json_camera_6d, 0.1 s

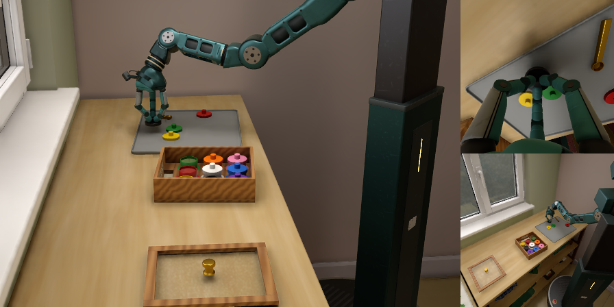R -241 -114 2039, 0 93 37, 83 -20 52, 8, tips 0 -12 152, 11 7 152, -11 6 152. Base. Camera 710, 0 -93 -37
{"arm": {"position": [-0.241, -0.114, 2.039], "rotation": [-0.555, -0.309, 0.772, 0.832, -0.205, 0.516], "gripper": 0.008, "thumb": [0.000, -0.012, 0.152], "index": [0.011, 0.007, 0.152], "middle": [-0.011, 0.006, 0.152]}, "base": [0.000, 0.000, 0.000]}

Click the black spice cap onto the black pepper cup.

{"arm": {"position": [-0.233, -0.135, 2.008], "rotation": [-0.577, -0.306, 0.757, 0.817, -0.220, 0.533], "gripper": 0.010, "thumb": [0.000, 0.009, 0.140], "index": [-0.014, -0.008, 0.133], "middle": [0.014, -0.008, 0.133]}, "base": [0.000, 0.000, 0.000]}
